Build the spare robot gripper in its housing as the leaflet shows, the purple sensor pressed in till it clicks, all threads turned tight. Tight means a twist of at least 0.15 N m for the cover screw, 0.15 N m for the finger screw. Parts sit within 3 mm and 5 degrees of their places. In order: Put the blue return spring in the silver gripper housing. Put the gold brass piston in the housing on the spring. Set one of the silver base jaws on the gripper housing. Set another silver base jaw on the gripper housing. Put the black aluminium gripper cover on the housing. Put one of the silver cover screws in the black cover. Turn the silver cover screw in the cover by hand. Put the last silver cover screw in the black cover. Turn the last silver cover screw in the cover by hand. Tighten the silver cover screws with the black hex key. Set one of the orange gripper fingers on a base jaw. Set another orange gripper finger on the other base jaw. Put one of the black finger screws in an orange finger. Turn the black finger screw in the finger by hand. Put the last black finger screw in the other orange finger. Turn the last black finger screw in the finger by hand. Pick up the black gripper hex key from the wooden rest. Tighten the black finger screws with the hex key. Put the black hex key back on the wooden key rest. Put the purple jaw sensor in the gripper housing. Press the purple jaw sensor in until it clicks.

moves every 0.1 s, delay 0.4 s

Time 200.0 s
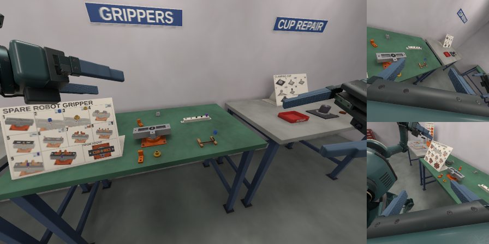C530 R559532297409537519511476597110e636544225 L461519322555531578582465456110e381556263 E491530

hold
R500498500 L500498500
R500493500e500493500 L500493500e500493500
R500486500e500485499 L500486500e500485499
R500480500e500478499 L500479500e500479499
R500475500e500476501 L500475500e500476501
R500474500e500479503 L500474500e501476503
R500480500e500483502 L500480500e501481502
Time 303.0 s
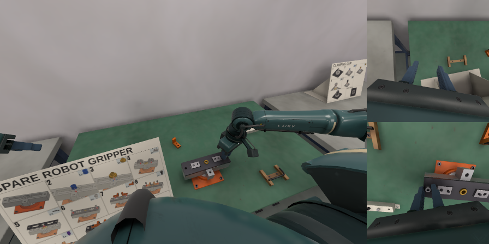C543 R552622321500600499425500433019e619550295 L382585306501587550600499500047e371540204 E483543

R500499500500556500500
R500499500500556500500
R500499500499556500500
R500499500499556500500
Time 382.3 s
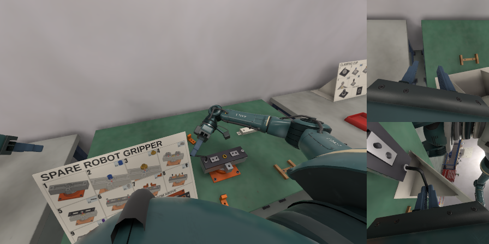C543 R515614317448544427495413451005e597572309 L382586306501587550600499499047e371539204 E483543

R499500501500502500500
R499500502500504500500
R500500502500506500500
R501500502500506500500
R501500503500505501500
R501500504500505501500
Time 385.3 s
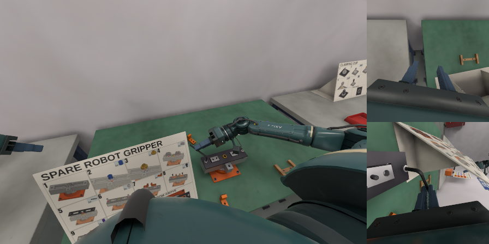C543 R519615326413544477465413466005e618565292 L382586306501587550600499499047e371539204 E483543

R498497498501493500500
R500496499
R500493499
R501490500
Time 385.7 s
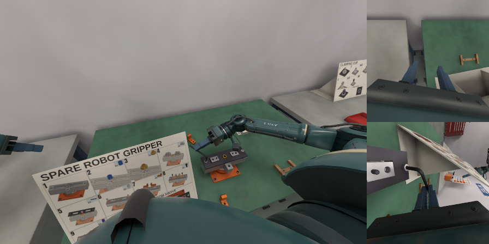C543 R518615325417544467469413462005e615567295 L382586306501587550600499500047e371539204 E483543

R504492501
R510496503499501500500
R520498507499502500500
R529498510500503500500
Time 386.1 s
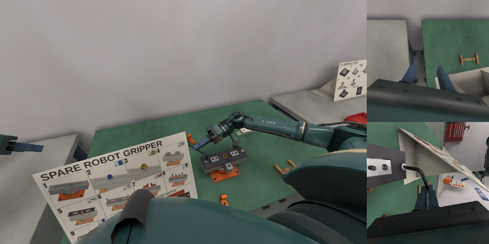C543 R518612325417544465470413461005e614566296 L382586306501587550600499499047e371539204 E483543

R538497512500503500500
R544497514500503500500
R546498515500504500500
R546498515500504500500
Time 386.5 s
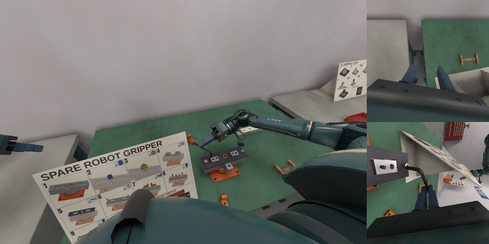C543 R526610328416544467469413462005e618563293 L382586306501587550600499499047e371539204 E483543

R545499515500503500500
R543500514500503499500
R536502511499503499500
R527504509499503500500
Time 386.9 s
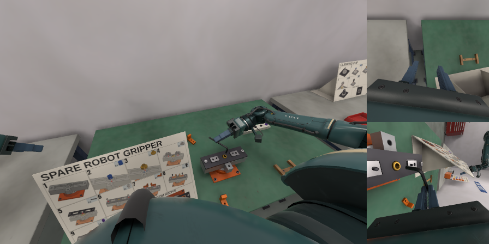C543 R545609334414544472467413464005e623557288 L382586306501587550600499499047e371539204 E483543

R516506506500502500500
R508505503
R503503501
hold
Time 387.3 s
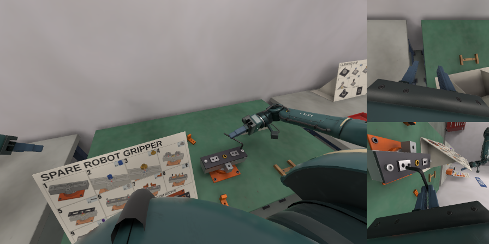C543 R561609339413544476465413466005e624556286 L382586306501587550600499499047e371539204 E483543

hold
hold
R500501499502503500500
R500501499504506500500
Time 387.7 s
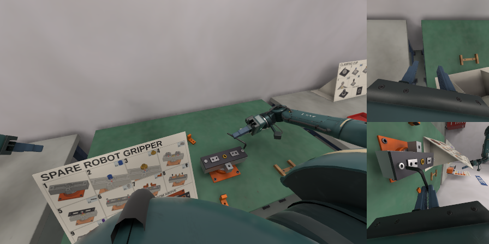C543 R563611340413544477465413466005e624556286 L382586306501587550600499500047e371539204 E483543

R501502499504505500500
R501503500502503500500
R501505501
R500506500
R499505500
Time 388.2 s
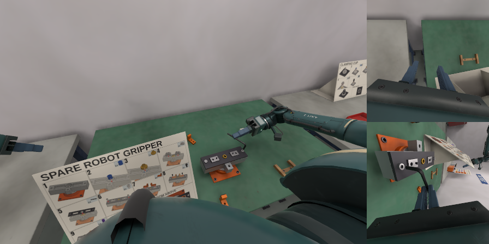C543 R563611340413545482463414465005e626555284 L382586306501587550600499499047e371539204 E483543

R500504500
hold
hold
R500501500
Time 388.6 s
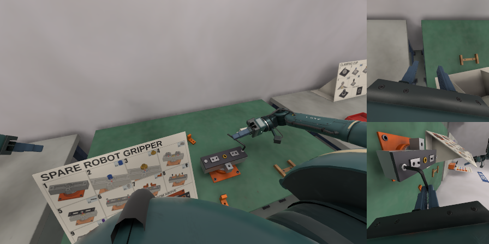C543 R563613340412545485462415464005e626555283 L382586306501587550600499499047e371539204 E483543

R500501501
R501501501501502500500
R502501501501504500500
R503501501500505500500
R503501501500505500500
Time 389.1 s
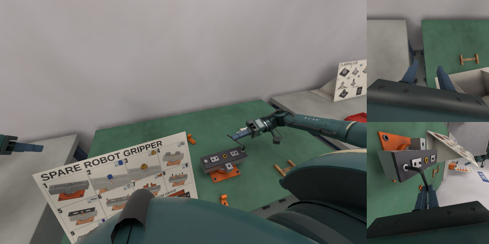C543 R563614340412545485462414465005e626555284 L382586306501587550600499499047e371539204 E483543

R503501501500506500500
R504501502501506500500
R504501503501506500500
R503501503500507500500
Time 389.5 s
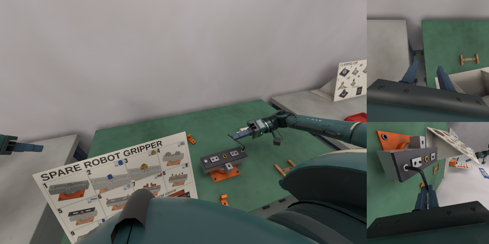C543 R564614341411545491460414467005e627553282 L382586306501587550600499499047e371539204 E483543

R503501502500508500500
R504502502501508500500
R504501502501508500500
R504500502500508500500
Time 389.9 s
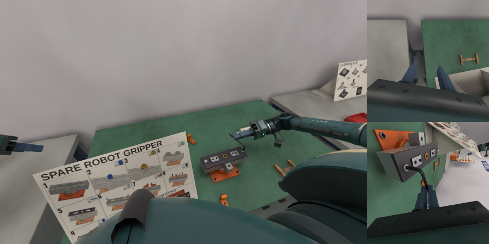C543 R566614342411545499457414471005e628551280 L382586306501587550600499499047e371539204 E483543

R504499501500508500500
R504500501500507500500
R504500501499507500500
R505500502499509500500
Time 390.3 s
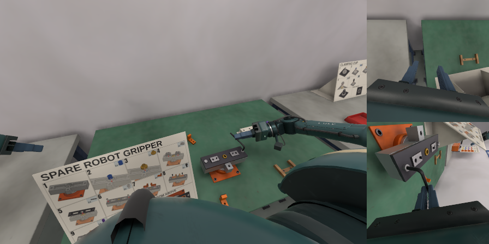C543 R567614342411545511454414476005e630547277 L382586306501587550600499499047e371539204 E483543

R507500502500511499500
R509500502500512499500
R509500502499513499500
R510500501499514499500
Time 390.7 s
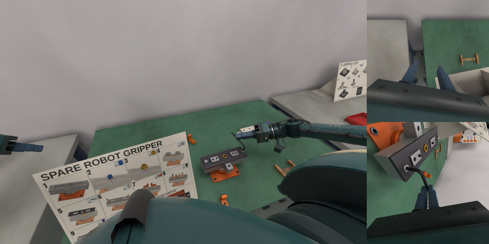C543 R568614343413544521452414481005e631544275 L382586306501587550600499499047e371539204 E483543

R510500501499514500500
R510500500499512500500
R509500500499508499500
hold
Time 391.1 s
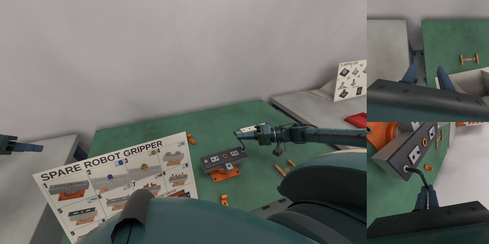C543 R571614344418544537449414490005e632539272 L382586306501587550600499499047e371539204 E483543

hold
R502499499499496499500
R500499499499490499500
R497499499499487500500
